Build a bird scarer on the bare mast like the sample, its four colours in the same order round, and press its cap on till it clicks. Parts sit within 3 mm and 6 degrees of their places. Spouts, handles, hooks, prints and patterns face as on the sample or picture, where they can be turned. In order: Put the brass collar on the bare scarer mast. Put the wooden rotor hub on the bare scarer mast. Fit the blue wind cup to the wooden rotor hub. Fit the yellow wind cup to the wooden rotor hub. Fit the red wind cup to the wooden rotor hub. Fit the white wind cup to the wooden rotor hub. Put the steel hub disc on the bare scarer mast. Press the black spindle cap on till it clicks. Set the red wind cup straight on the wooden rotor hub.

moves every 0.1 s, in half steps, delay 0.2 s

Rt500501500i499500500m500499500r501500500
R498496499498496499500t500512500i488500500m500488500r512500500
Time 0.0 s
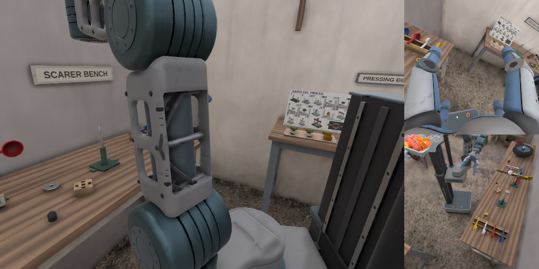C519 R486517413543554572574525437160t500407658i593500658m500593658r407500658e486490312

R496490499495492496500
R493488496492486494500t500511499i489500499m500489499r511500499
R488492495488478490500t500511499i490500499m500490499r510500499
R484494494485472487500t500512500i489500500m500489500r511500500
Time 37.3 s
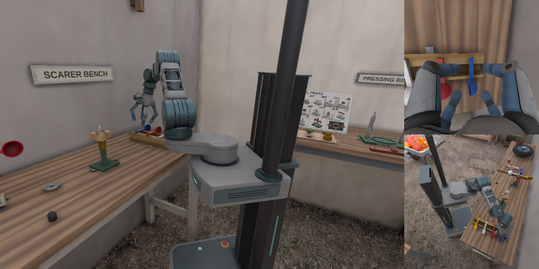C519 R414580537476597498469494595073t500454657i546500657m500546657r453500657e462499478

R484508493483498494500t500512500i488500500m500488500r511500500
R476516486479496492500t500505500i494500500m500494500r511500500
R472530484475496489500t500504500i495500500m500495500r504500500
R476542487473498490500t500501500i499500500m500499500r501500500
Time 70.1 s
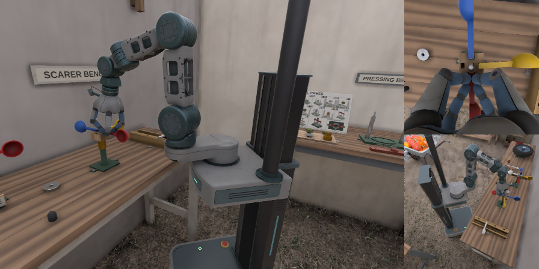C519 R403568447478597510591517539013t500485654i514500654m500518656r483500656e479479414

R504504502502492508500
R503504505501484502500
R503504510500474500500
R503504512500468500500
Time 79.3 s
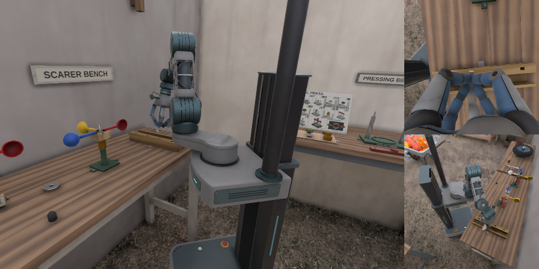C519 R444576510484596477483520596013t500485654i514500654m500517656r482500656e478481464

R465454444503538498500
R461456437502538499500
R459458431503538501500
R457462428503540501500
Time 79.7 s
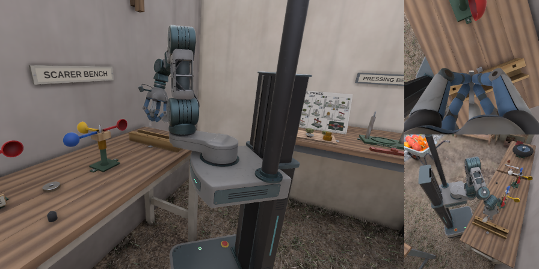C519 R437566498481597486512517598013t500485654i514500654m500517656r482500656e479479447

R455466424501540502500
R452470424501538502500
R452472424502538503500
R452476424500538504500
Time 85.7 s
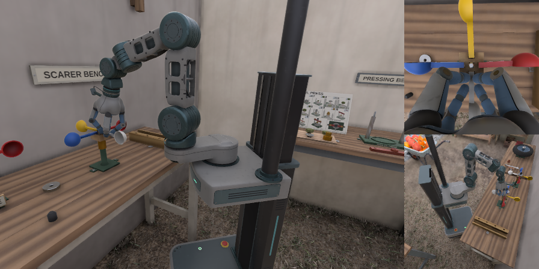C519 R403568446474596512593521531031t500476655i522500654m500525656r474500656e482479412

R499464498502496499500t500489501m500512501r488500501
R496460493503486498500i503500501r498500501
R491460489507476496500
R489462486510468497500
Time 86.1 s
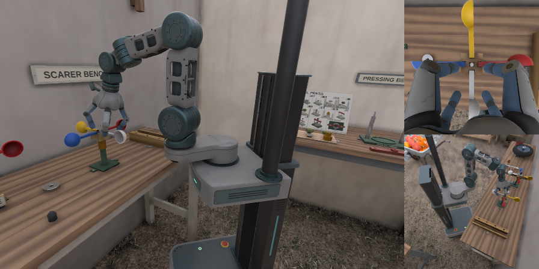C519 R403561445474596512591520536078t500451657i548500657m500548657r451500657e484479411

R486466480510464497500
R484466477510464497500
R480466475510464497500
R478470471511464496500
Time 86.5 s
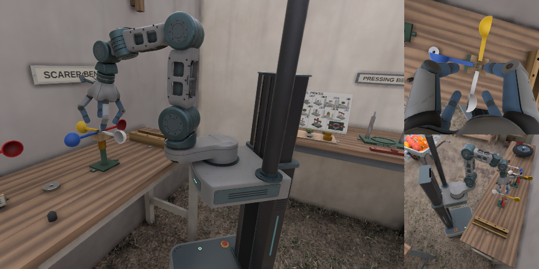C519 R400553441473596512579514559077t500452657i548500657m500548658r451500658e485479411

R477472469511464496500
R473476467511464496500
R472478465510464497500
R473484462510464497500
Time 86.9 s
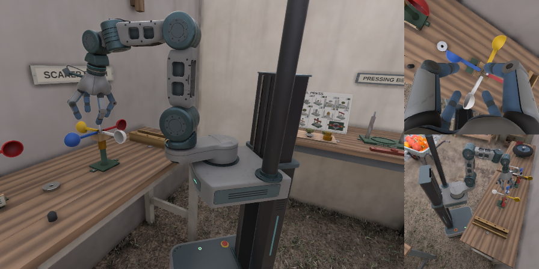C519 R395547434473595513561506579077t500452657i548500657m500548658r451500658e483479410

R473490462511464496500
R472496461511464496500
R469500460510464497500
R469506460510464497500
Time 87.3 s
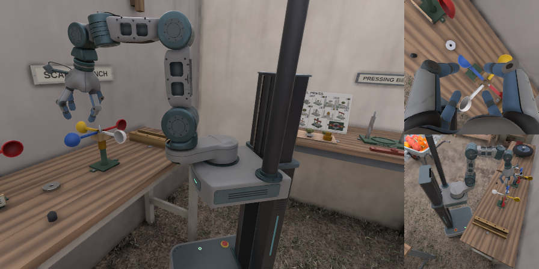C519 R389545426473595513537497593077t500452657i548500657m500548658r451500658e478479409

R470514462511464496500
R473522462511464496500
R473528462510464497500
R474536464510464497500
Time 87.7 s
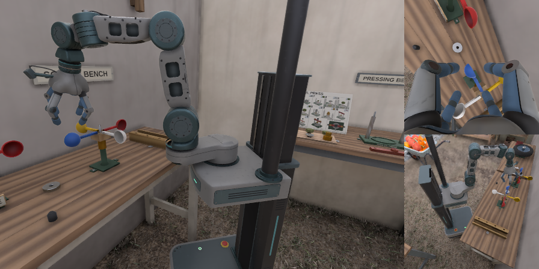C519 R383547418472595514510489599077t500452657i548500657m500548658r451500658e472480407

R474544464511464496500
R476552468510464494500
R478558471509464495500
R480566475510464497500
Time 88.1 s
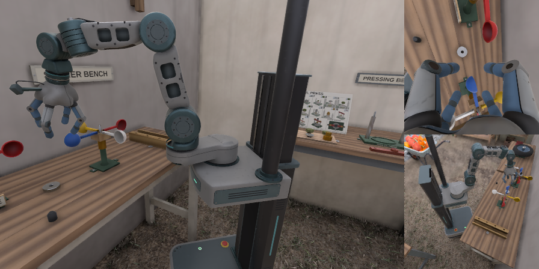C519 R377557410473595514483481597077t500452657i548500657m500548658r451500658e465482405

R483572475510464497500
R485582479510466497500
R488590484510468497500
R491590489507476496500
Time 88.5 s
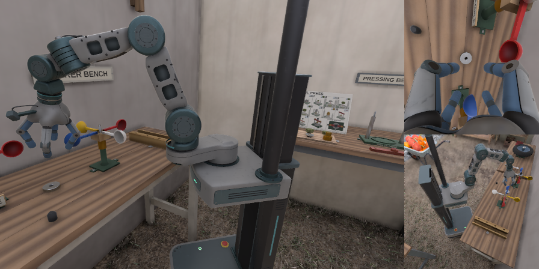C519 R373573405472595514457475587077t500452657i548500657m500548658r451500658e458485403

R495584491503486498500
R498566497
R499542498
R500520500
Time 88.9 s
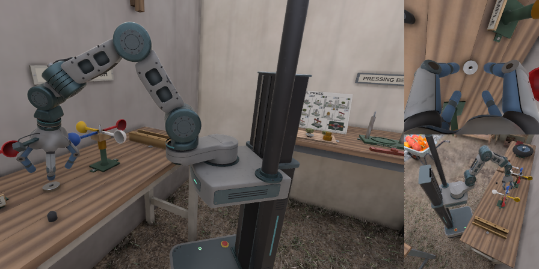C519 R372590403473595514446473580077t500452657i548500657m500548658r451500658e449489401

hold
hold
hold
R498500501498498497500
R495502503494498490500
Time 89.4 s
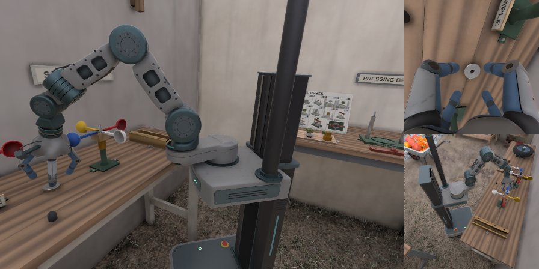C519 R372593403472595514447473580077t500452657i548500657m500548658r451500658e448490401

R490508506492500482500
R482516508489502478500
R477528509487500475500
R478540511486500473500
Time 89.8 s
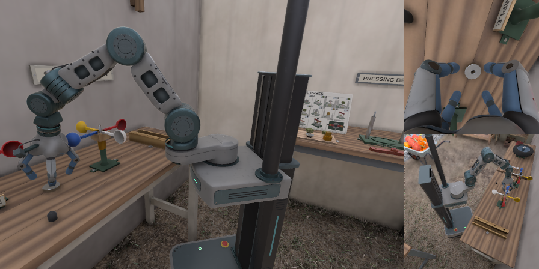C519 R370594403481598509444482581077t500452657i548500657m500548658r451500658e442493405

R483546510489500478500
R491546505492500486500
R498538501
R499526503
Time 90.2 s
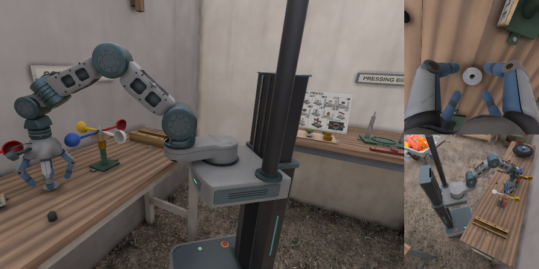C519 R367603405499600501442498582077t500452657i548500657m500548658r451500658e430503410

R501514502500500500500
hold
Rm500501500
hold
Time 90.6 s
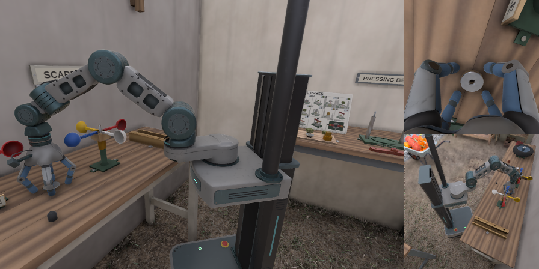C519 R367607405500600500443500582077t500452657i548500657m500548657r452500657e428505410

Rt500505500i494500500m500494500r506500500
Rt500511500i488500500m500488500r512500500
Rt500512500
Rt500512500i488500500m500488500r512500500
Rt500506500i489500500m500490500r512500500
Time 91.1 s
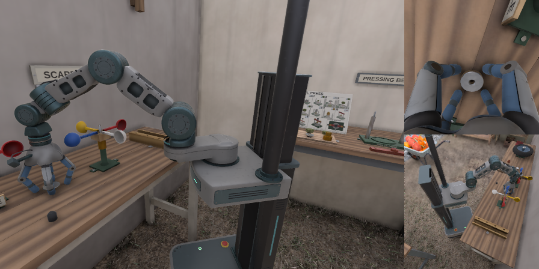C519 R367607405500600500443500582059t500461657i541500657m500540657r459500658e428505410

Rt500503499i494500498m500494498r507500498
R500508500t500505497i491500496m500490496r509500496
Rt500509496i487500494m500486494r510500495
R502504499t500508497i488500496r509500497
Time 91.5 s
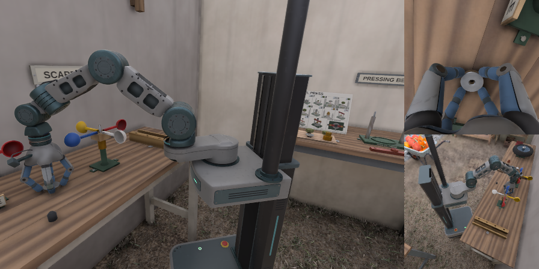C519 R367607405500600500443500582048t500467657i534500657m500534657r467500656e428505410

R504488495m500488496
R507466491
R508436486
R513416478500502500500
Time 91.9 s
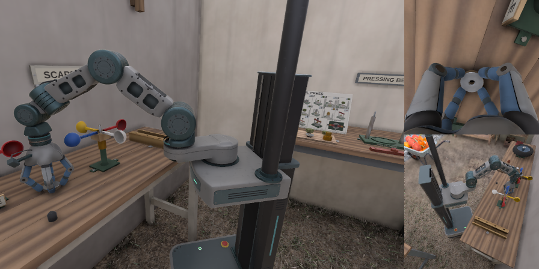C519 R367604405500600500443500582046t500467656i534500656m500533656r468500656e430503410

R518404475
R521398481500504500500
R524394490500506500500
R527394498500508500500
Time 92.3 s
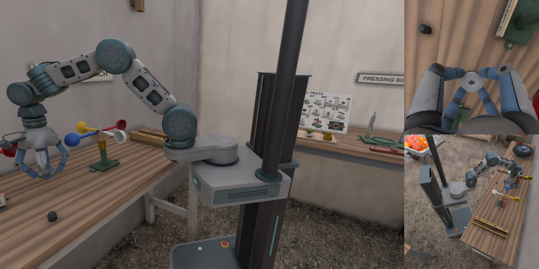C519 R371585400500600500444500583046t500467656i534500656m500533656r468500656e438495408

R529398510500508500500
R532402527499508498500m501487496
R535410547501508497500m501487496
R537420562502510499500m501487496
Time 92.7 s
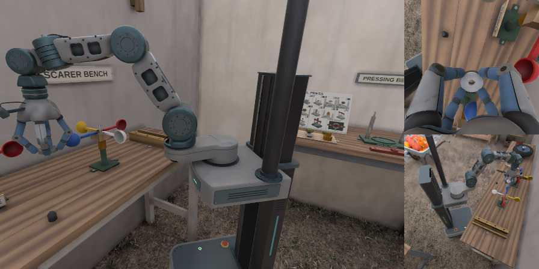C519 R377563402499600500449500586046t500467656i534500656m500533656r468500656e449488410

R537438578500510500500m501487495
R537454590499510498500m502487495
R533472599499510498500m502487495
R532486602502512499500i489499496m502487495
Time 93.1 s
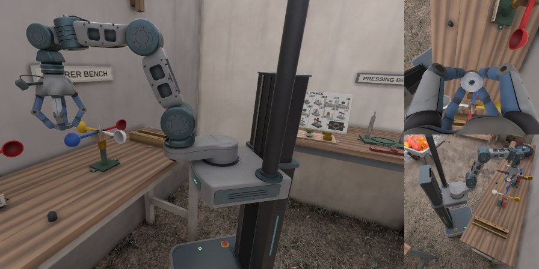C519 R385549418499600500455500589046t500467656i534500656m500533657r468500656e458483416

R531500603502512499500i489499496m502487495r508499497
R527514600500512500500i489499496m502487495r508499497
R521526590500512500500i489499496m502487495r508499497
R518534573502512499500i489499496m502487495r508499497
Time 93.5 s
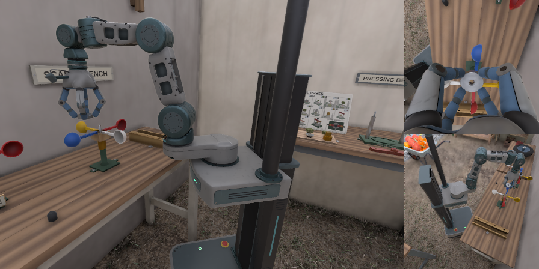C519 R391549440499600500463500593046t500467656i534500656m500533657r468500656e462481424

R510534545i489499496m502487495r508499497
R504530519500502500500i489499496m502487495r508499497
R500516504i489499496m502487495r508499497
Ri489499496m502487495r508499497
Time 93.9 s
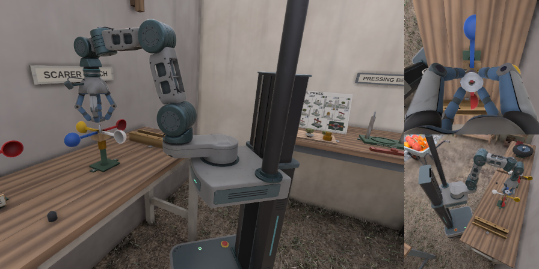C519 R394556450500600500468500595046t500467656i534500656m500533657r468500656e462481428

Ri489499496m502487495r508499497
Ri488499496m502487495r508499497
R500500500i488499496m503487495r508499497
R502506499i488499496m503487495r508499497
R502512499503502501500i488499496m503487495r508499497
R502514499i488499496m503487495r508499497
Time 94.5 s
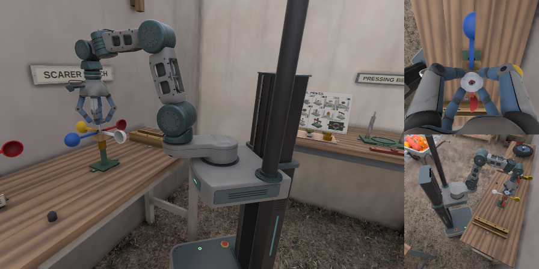C519 R394557450500600500468500595046t500467656i533500656m500533657r468500656e462481428

R501514497i488499496m503487495r508499497
R500508500i488499496m503487495r508499497
R500502500i488499496m503487495r508499497
Ri488499496m503487495r508499498
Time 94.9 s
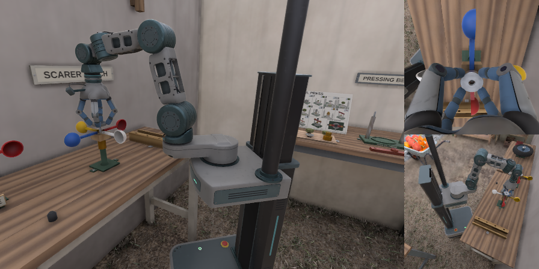C519 R394561450499600501469499595046t500467656i533500656m500533657r468500656e462481427

Ri488499496m503487495r508499498
R500500500i488499496m503487495r508499498
R500506500i488499496m503487495r508499497
R500512500i488499496m503487495r508499497
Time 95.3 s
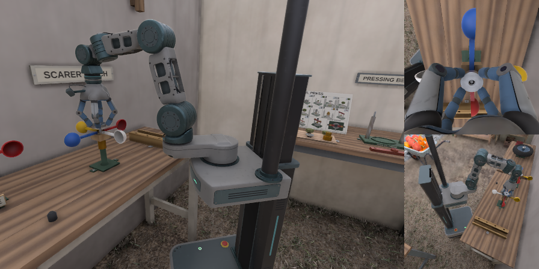C519 R394561450499600501469499595046t500467656i533500656m500533657r467500656e462481427

R500516500i488499496m503487495r508499497
R500518500i488499496m503487495r508499497
R500516500i488499496m503487495r508499497
R502514499i488499496m503487495r507499497
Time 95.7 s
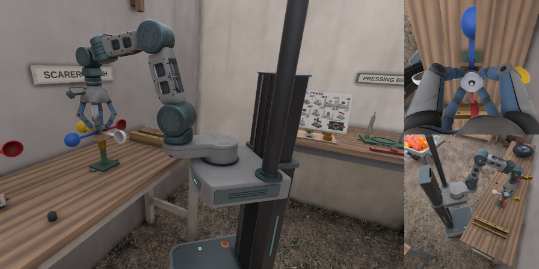C519 R394564450500600501469499595046t500467656i533500656m500533657r467500656e461482427

R502508499i488499496m503487495r507499497
Ri488499496m503487495r507499498
R500506500i488499496m503487495r507499498
Ri488499496m503487495r507499498
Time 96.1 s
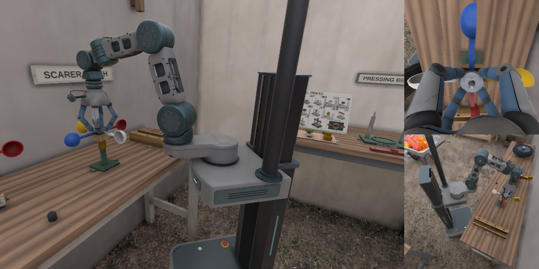C519 R394566450499600501469498595046t500467656i533500656m500533656r467500656e461482427

Ri488499496m503487495r507499498
Ri488499496m503487495r507499498
R500506500500502500500i488499496m503487495r507498498
Ri488499496m503487495r507498498
R500506500499502498500i488498496m503487495r507498498
Ri488498496m503487495r507498498
Ri488498496m503487495r507498498
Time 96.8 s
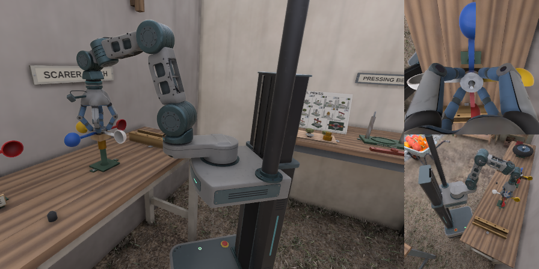C519 R394566450499600501470498595046t500468656i533500656m500533656r467500656e460482427

Ri488498496m503488496r507498498
Ri488498496m503488496r507498498
R502506499500502500500i488498496m503488496r507498498
Ri488498496m504488496r507498498
Ri488498496m504487495r507498498
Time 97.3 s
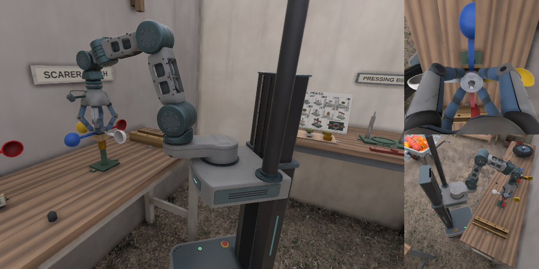C519 R394566450499600501470499595046t500467656i533500656m500533656r467500656e460482427

Ri488498495m504487495r507498498
Ri488498495m504487495r507498498
Rt500505499i491499497m503491497r505499499
Rt500502499i497500499m501497499r502500499
R500504500t500499500i501500500m500501500r499500500
R501502502t500497500i503500500m500503500r497500500
R501496502t500495500i505500500m500505500r495500500
R502480499t500490501i510500501m500509501r491500501
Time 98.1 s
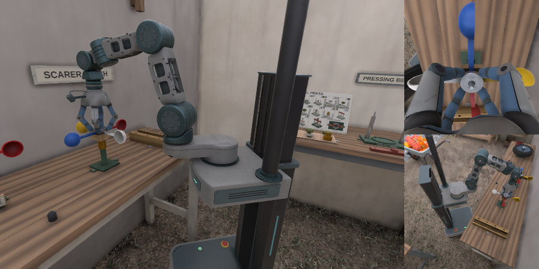C519 R394566450499600501471499596050t500466656i535500656m500535656r465500656e460482427

R501462495499498503500t500492501i508500501
R503446482497494507500t500495501
R506436466497490514500
R509446444494488522500m500502500r498500500
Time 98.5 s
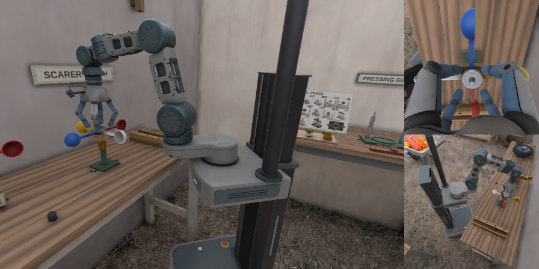C519 R394559449497600500469499595067t500457657i543500657m500543657r457500657e464481426

R512466423491486528500t500499500
R513490408491486531500
R514508401491486531500
R514522399494486529500e573504450
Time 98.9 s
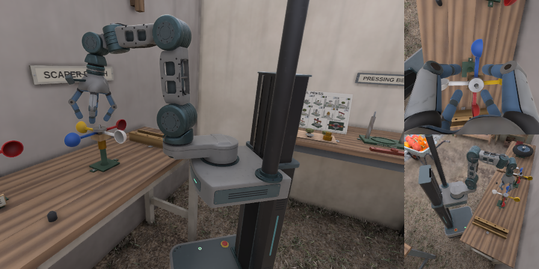C519 R396551433477597494460496592070t500456657i544500657m500544657r456500657e479479419

R513530400496488525500
R514538401498488520500
R513544404499488517500
R512548407500490512500
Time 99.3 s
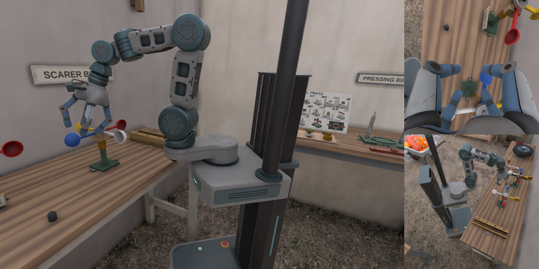C519 R398557411460591488453491588070t500455657i544500657m500545657r456500657e493480410

R510550408503490505500
R510556411505490501500
R509560413505490501500
R511564417505488504500
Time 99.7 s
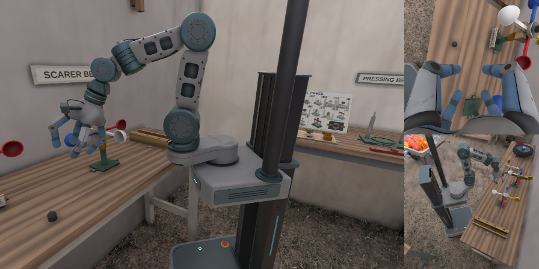C519 R400568391456589487447486584070t500455657i544500657m500545657r456500657e494479406

R510568422507488503500
R508568435505488501500
R506566448504490502500
R505552469503492501500
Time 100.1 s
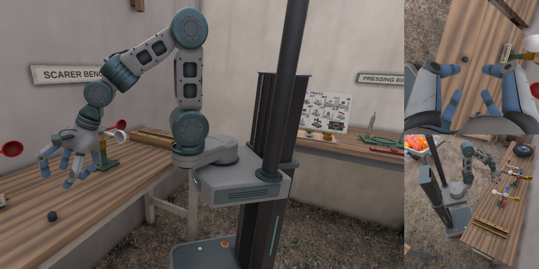C519 R402582374456589487440482578070t500455657i544500657m500545657r456500657e485479399

R501536486
R498518497
R500506500
hold
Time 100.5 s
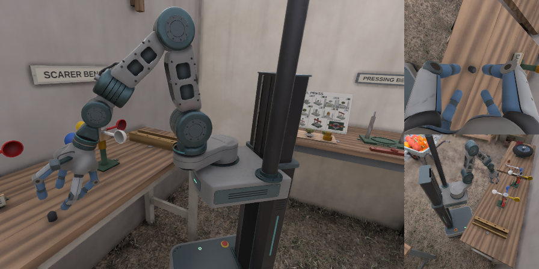C519 R403591370456589487438481576070t500455657i544500657m500545657r456500657e478480395

hold
R496500500502500496500t500505500i495500500m500495500r505500500
R492502498507502491500t500511500i489500500m500489500r511500500
R483510494510502485500t500511500m500489500r511500500
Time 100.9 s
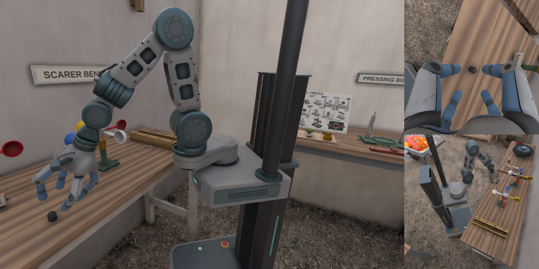C519 R403591370457589487437481576068t500457657i543500657m500544657r456500657e478480395

R473518490511502479500t500504500i497500500m500496500r504500500
R466530490513502476500t500503499i495500499m500495499r506500499
R463542489513502476500t500504500i497500500m500496500r504500500
R473548490509502480500i497500501
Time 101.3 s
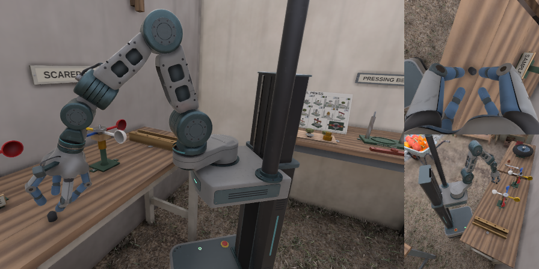C519 R398595369470595496436484575049t500466657i534500657m500534657r466500657e467484390

R486546497506502487500t500499500i500500501m500500501r501500500
R496536500503500493500t500503499i493500498m500493498r507500498
R498524501t500499500i499500500m500501500r499500500
R500512500t500503499i495500498m500495498r504500498
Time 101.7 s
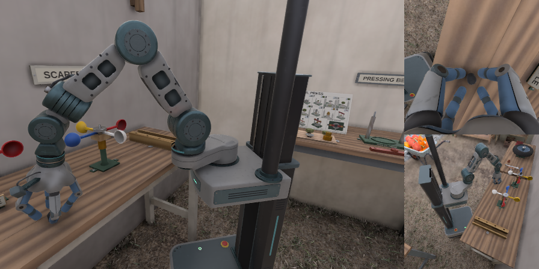C519 R394605367481598501435487575043t500469657i531500657m500531657r470500657e455491386

Rt500506498i491500497m500491497r509500497
Rt500509497i487500495m500486495r513500495
hold
R500500500t500499503i502500504m500502504r497500504
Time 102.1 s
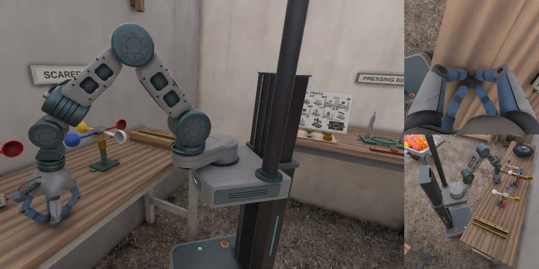C519 R394606367481598501435487575027t500476655i521500654m500521654r479500654e454491385

Rt500504504i509500505m500510505r490500505
Rt500506503r491500504
Rt500499500i498500500m500498500r502500500
Rt500507495i479500492m500479492r519500493
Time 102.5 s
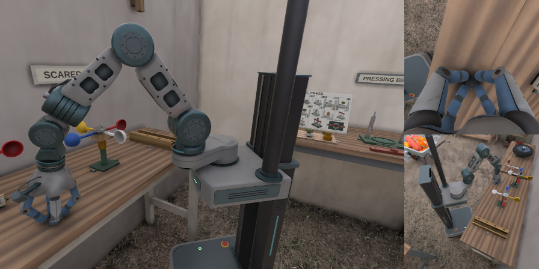C519 R394606367481598501435487575026t500481657i526500657m500526657r475500657e454491385

Rt500516490i466500482m500466482r532500484
R500498500t500520488i467500479m500466479r533500480
R500480500t500514492i476500486m500476486r524500486
R499460503t500512494i480500489m500479489r521500489
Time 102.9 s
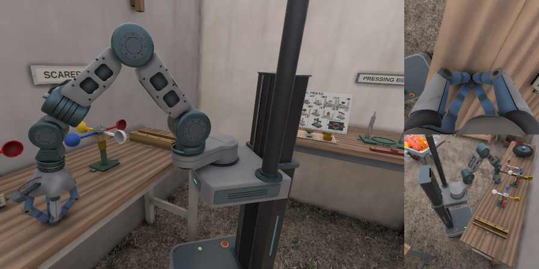C519 R394606367481598501435487575015t500483655i517500655m500517655r482500655e454491385

R500436512500496500500m500479488r521500488
R499418526500494500500m500478488
R499410542502490499500t500513493i477500487m500476486r523500486
R500410558501488497500t500515492i474500485m500473484r526500484
